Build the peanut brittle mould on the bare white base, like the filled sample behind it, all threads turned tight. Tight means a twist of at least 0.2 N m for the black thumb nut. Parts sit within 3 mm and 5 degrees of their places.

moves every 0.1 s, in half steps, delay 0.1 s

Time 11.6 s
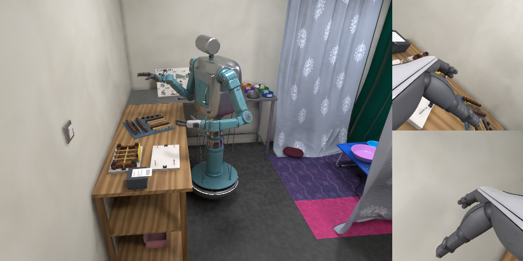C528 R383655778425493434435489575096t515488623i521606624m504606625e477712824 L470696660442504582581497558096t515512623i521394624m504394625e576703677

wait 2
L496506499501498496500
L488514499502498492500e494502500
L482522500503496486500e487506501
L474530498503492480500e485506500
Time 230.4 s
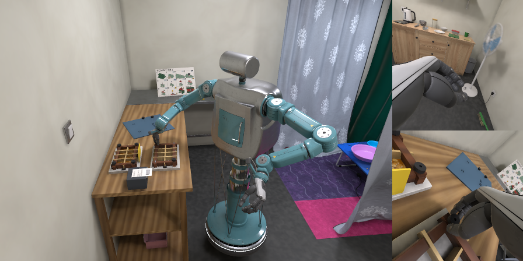C528 R421740657501600500459500591020t516529624i525565626m506564625e468681696 L538701456424557468461500592013t515467624i521439625m504439625e630645498

R499500498500482500500t500498500i500502500m500502500
R500500500500464500500t500496500i500504500m500504500
R500500502500436502500e498440549
R500500502500412502500
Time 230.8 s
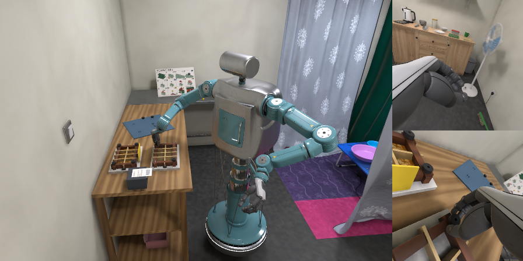C528 R421740657501600500443500582026t515527624i525568626m506568625e468678699 L538701456424557468461500592013t515467624i521439625m504439625e630645498

R500500502498398500500
R500500500498390500500t500499500
R498498500498388500500i499500499
R500498498498386500500
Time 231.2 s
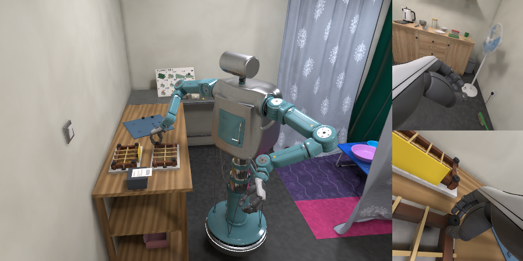C528 R421740658500600500405500532029t515525624i525570626m506569625e466656710 L538701456424557468461500592013t515467624i521439625m504439625e630645498

R500498498498388500500
R500500500498388500500
R500500502500390500500
R499500506500392500500
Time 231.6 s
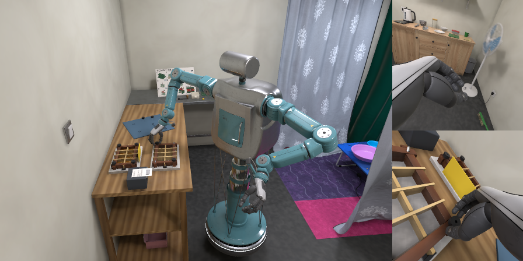C528 R421740657500600499416500445030t515525624i524570625m506569625e461634708 L538701456424557468461500592013t515467624i521439625m504439625e630645498

R499502504500390498500
R500502500500388498500
R500500498498388500500
R500498498498388500500
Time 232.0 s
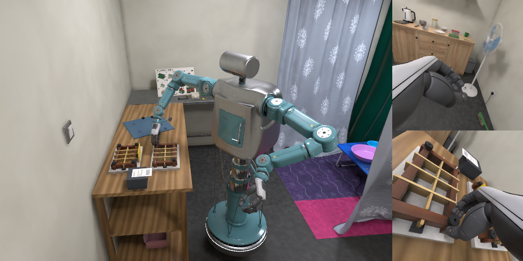C528 R420740657500600500480500402030t515525624i524570625m506569625e464640711 L538701456424557468461500592013t515467624i521439625m504439625e630645498

R502500500500388498500
R501500502500390498500e482598448
R502500500500406498500
R502500499500426498500
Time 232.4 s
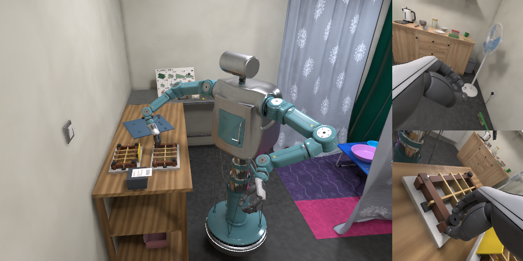C528 R420740658500600499555499416030t515525624i524570625m506569625e461658704 L538701456424557468461500592013t515467624i521439625m504439625e630645498

R500498498500456500500
hold
hold
hold
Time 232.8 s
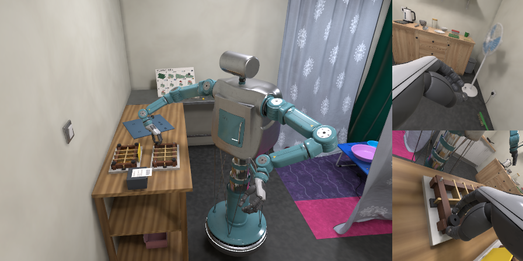C528 R421740658501600499575499434030t515525624i524570625m506569625e458664697 L538701456424557468461500592013t515467624i521439625m504439625e630645498

hold
R500500498502500500500t500505500i500496500m500496500
hold
R500500500502502500500m500496500
Rt500499500i500496500m500496500
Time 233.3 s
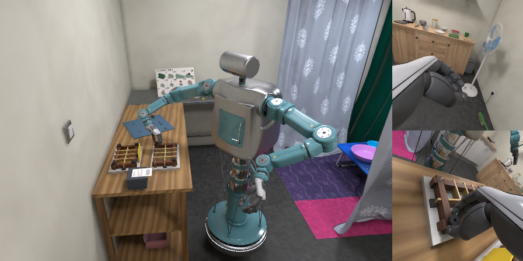C528 R421740657500600500575500434024t515527624i524567625m506567625e458664697 L538701456424557468461500592013t515467624i521439625m504439625e630645498

R500500500500504500500i500496500m500496500
R500498500500508500500m500495500
R500498500500518500500t500506499i500499499m500499499
R500500500500532500500t501514496i499496498m500496497
